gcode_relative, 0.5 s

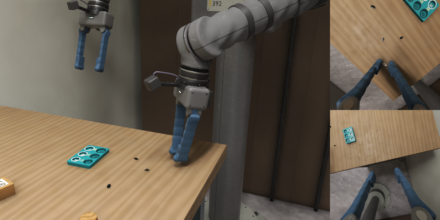R 541 -290 154, 34 1 -94, 3 -100 0, 60. L 700 99 26, 11 -12 -99, -73 -68 0, 20. Camera 1295 392 365, -82 -46 -34, -48 87 0

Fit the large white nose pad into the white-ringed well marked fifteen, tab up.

T2 G91 G1 X1.7 Y2.3 Z-0.4 A0.2 B0.2 C38.8 S19.6
